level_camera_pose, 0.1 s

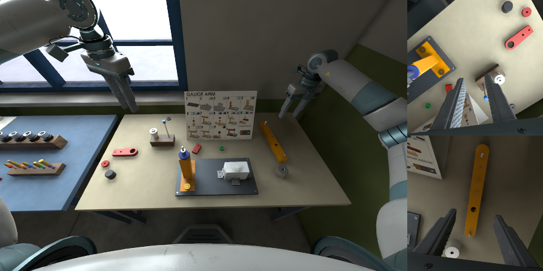R 433 467 527, 0 100 0, 99 0 13, 66. L -261 301 386, 0 100 0, -89 0 45, 34. Base. Head 0 50. Camera 692, 0 77 64, 100 0 0
R608617382500600500599500513066 L435575346500600500411500545034 B500500500 E500500

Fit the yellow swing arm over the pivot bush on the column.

R608624382 L435582346
